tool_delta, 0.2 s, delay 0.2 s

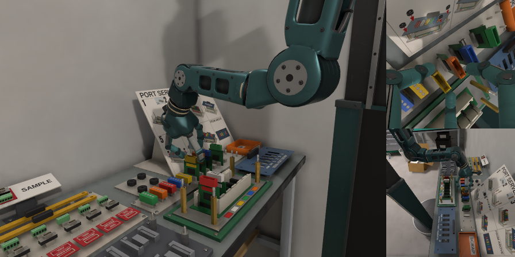R -5 231 706, 30 87 40, 95 -25 -16, 55, tips 0 -36 152, 31 18 152, -32 18 152. Base. Camera 320, -1 22 98, 100 3 0

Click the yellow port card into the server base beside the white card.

R499499503500500500480t500505500i485491501m503498500 B500500500
